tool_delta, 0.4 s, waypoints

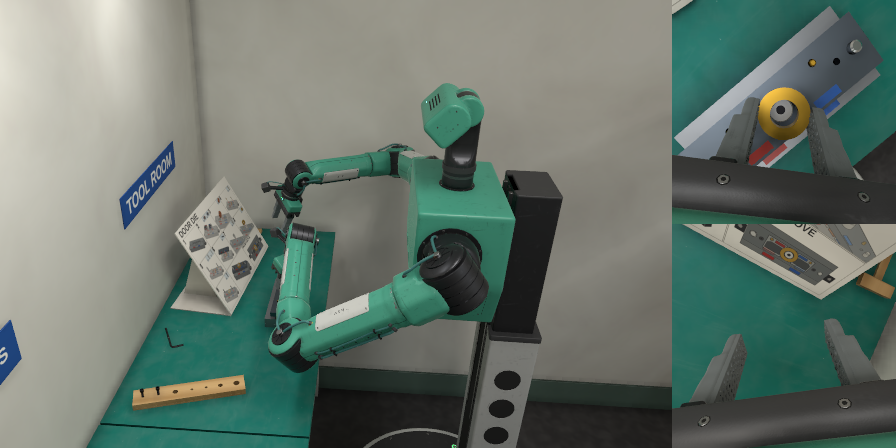R -165 918 1755, -32 93 19, -44 -32 84, 65. L -123 980 1483, -23 92 30, 80 0 61, 40. Base. Camera 1071, 1 46 89, 100 -3 0

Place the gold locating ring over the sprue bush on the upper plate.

R500500499 L498498509500500500490 B500500500
